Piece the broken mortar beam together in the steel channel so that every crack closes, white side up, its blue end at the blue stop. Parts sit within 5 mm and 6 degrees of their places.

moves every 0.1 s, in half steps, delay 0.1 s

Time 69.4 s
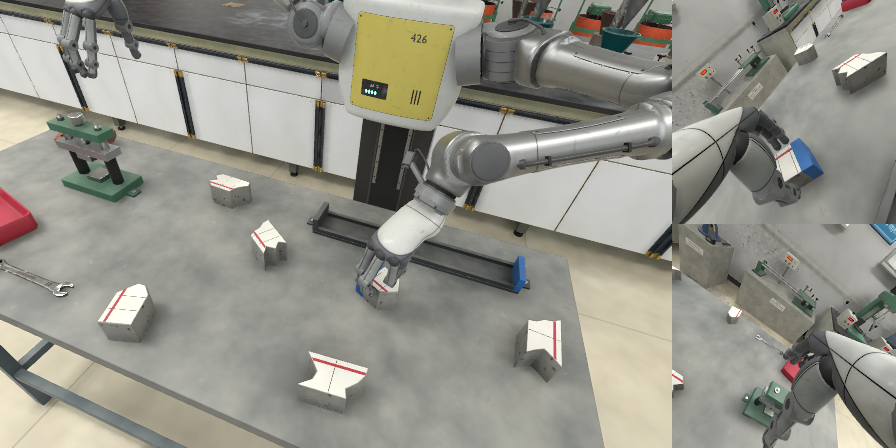C541 R396555433500600500464500407104t509490633i525612635m507613635r489613631e432476533 L527613354500600501575499566063t512489634i525409635m507411635r489457572e629536368

L502518502t500498500i500504500m500504500
L502508502t500497500i500505500m500504500r500500501
Li500505500m500505500
Lt501496500i500504500m500505500
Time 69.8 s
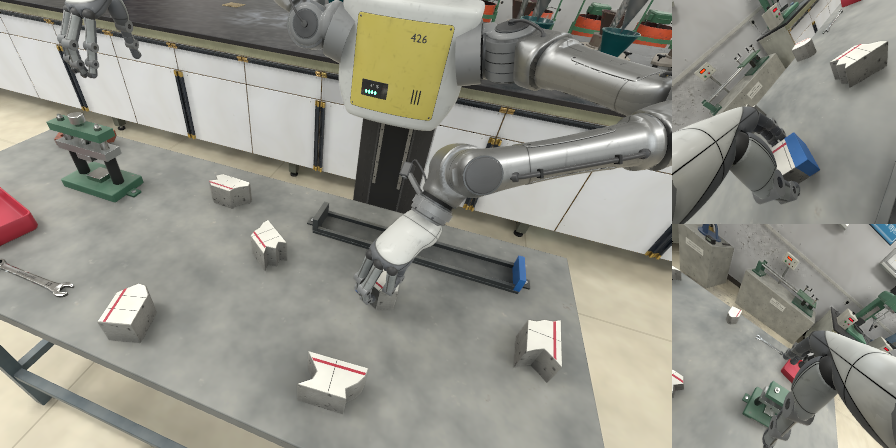C541 R396555433500600500464500407104t509490633i525612635m507613635r489613631e432476533 L527617354500600501575500566050t513482634i525416635m507416635r489457571e629537368

Lt501496500i500504500m500499500
Lt500501500i500504500
Lt500498500i500501500m500502500
L502496500t501480496i499509499m499511498r500500498
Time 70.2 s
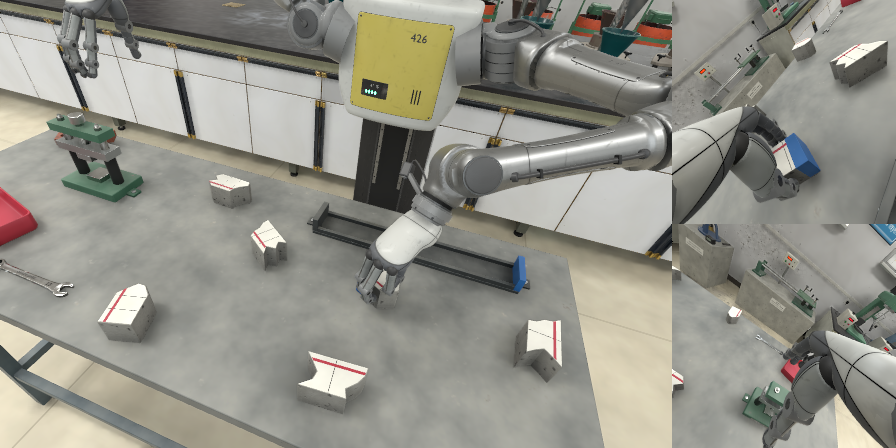C541 R396555433500600500464500407104t509490633i525612635m507613635r489613631e432476533 L527616354500600501575500566049t513483634i526418635m507417635r489457571e629537368

L502484502t504463490i498516497m499519495r500500497
L502468502t505456484i498521495m499521493r500500497
L502446502t504457485i498521495r500500497
L502426500t505456484i498524494m499523492r500500497
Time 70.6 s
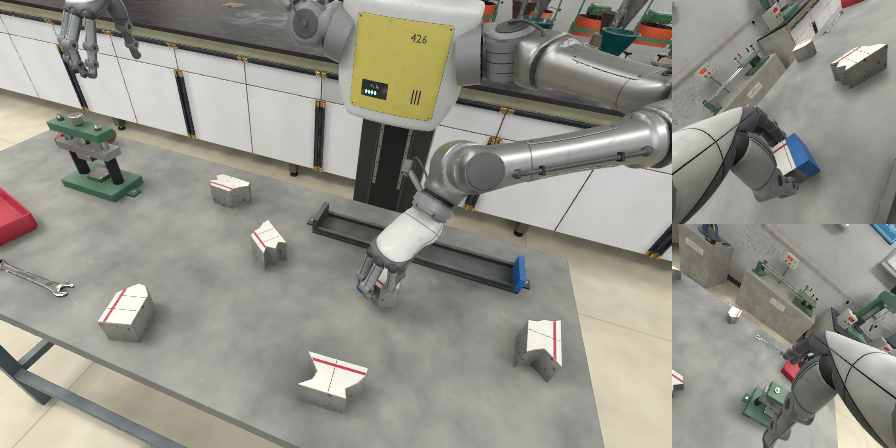C541 R396555433500600500464500407104t509490633i525612635m507613635r489613631e432476534 L527613354500600501575499566044t514479634i525419635m507419635r489457568e630534368

L506410503498494500500t504457484r500500497
L510406505498484500500t504456484r500500497
L521430508500462502500t505456483r500499497e503456508
L531464511500444502500t504456483i498523494r500499497e490466503
